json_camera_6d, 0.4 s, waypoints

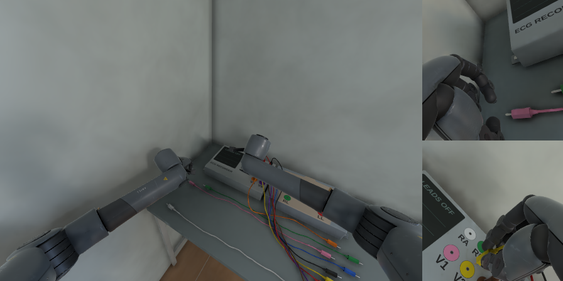R 190 83 792, 9 71 70, 32 -68 65, 1, tips 17 39 122, 24 58 125, 6 55 124, -13 42 57. L -112 163 794, 1 79 61, -19 60 -78, 8, tips 17 -29 107, 25 -64 109, 6 -44 75, -13 -40 67. Base. Camera 668, 0 -80 -61
{"right": {"position": [0.190, 0.083, 0.792], "rotation": [-0.943, -0.169, 0.286, 0.321, -0.685, 0.655], "gripper": 0.001, "thumb": [0.017, 0.039, 0.122], "index": [0.024, 0.058, 0.125], "middle": [0.006, 0.055, 0.124], "ring": [-0.013, 0.042, 0.057]}, "left": {"position": [-0.112, 0.163, 0.794], "rotation": [0.982, 0.108, -0.153, -0.188, 0.598, -0.779], "gripper": 0.008, "thumb": [0.017, -0.029, 0.107], "index": [0.025, -0.064, 0.109], "middle": [0.006, -0.044, 0.075], "ring": [-0.013, -0.040, 0.067]}, "base": [0.000, 0.000, 0.000]}

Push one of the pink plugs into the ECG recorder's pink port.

{"right": {"position": [0.190, 0.088, 0.797], "rotation": [-0.943, -0.166, 0.288, 0.321, -0.679, 0.660], "gripper": 0.000, "thumb": [0.021, 0.069, 0.107], "index": [0.024, 0.040, 0.117], "middle": [0.006, 0.039, 0.116], "ring": [-0.013, 0.041, 0.058]}, "left": {"position": [-0.108, 0.169, 0.800], "rotation": [0.979, 0.119, -0.167, -0.204, 0.596, -0.777], "gripper": 0.008, "thumb": [0.017, -0.029, 0.108], "index": [0.025, -0.063, 0.109], "middle": [0.006, -0.044, 0.075], "ring": [-0.013, -0.040, 0.067]}, "base": [0.000, 0.000, 0.000]}
